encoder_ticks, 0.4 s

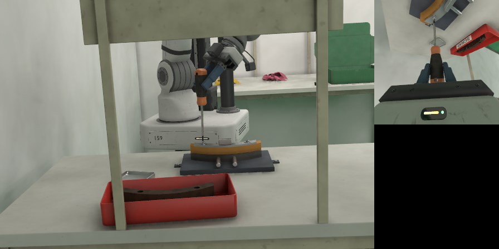R joints -53 8 126 -55 66 127, 415 194 1080, 55 -50 -66, 66 75 -2, 33. Torso joints 498. Camera 1737 568 1255, -93 -30 -21, -29 95 -6
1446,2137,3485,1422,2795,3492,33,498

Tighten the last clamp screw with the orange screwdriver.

1451,2148,3491,1414,2782,3503,0,498
